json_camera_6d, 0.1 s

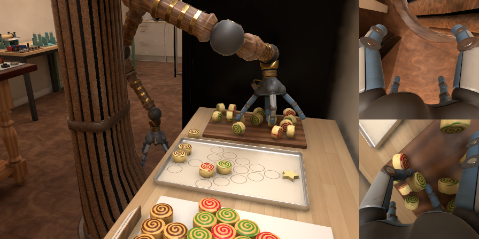R 391 1 1300, 3 100 3, 11 -4 99, 46, tips 0 -33 179, 138 0 165, 0 33 179, -133 0 167. L -145 229 1871, 0 93 38, -63 29 -72, 195, tips 0 110 179, 110 0 179, 0 -110 179, -110 0 179. Base. Camera 1442, 0 -93 -38
{"right": {"position": [0.391, 0.001, 1.300], "rotation": [-0.994, 0.029, 0.107, 0.106, -0.038, 0.994], "gripper": 0.046, "thumb": [0.000, -0.033, 0.179], "index": [0.138, 0.000, 0.165], "middle": [0.000, 0.033, 0.179], "ring": [-0.133, 0.000, 0.167]}, "left": {"position": [-0.145, 0.229, 1.871], "rotation": [0.773, 0.240, -0.587, -0.634, 0.291, -0.716], "gripper": 0.195, "thumb": [0.000, 0.110, 0.179], "index": [0.110, 0.000, 0.179], "middle": [0.000, -0.110, 0.179], "ring": [-0.110, 0.000, 0.179]}, "base": [0.000, 0.000, 0.000]}

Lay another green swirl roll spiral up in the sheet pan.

{"right": {"position": [0.391, 0.000, 1.300], "rotation": [-0.994, 0.029, 0.107, 0.105, -0.038, 0.994], "gripper": 0.031, "thumb": [0.000, -0.030, 0.178], "index": [0.136, 0.000, 0.166], "middle": [0.000, 0.029, 0.177], "ring": [-0.132, 0.000, 0.168]}, "left": {"position": [-0.145, 0.229, 1.871], "rotation": [0.773, 0.240, -0.587, -0.634, 0.290, -0.717], "gripper": 0.195, "thumb": [0.000, 0.110, 0.179], "index": [0.110, 0.000, 0.179], "middle": [0.000, -0.110, 0.179], "ring": [-0.110, 0.000, 0.179]}, "base": [0.000, 0.000, 0.000]}
